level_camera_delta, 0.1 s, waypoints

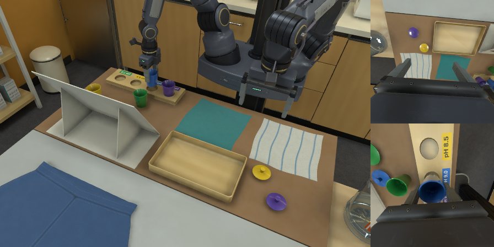R -133 728 1082, 0 100 1, 42 -1 91, 61. L 231 492 597, 0 100 0, -90 0 43, 110. Base. Camera 822, 2 69 73, 100 -3 0

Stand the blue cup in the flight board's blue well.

R499518500499500501497 L501500500500500500500 B500501500
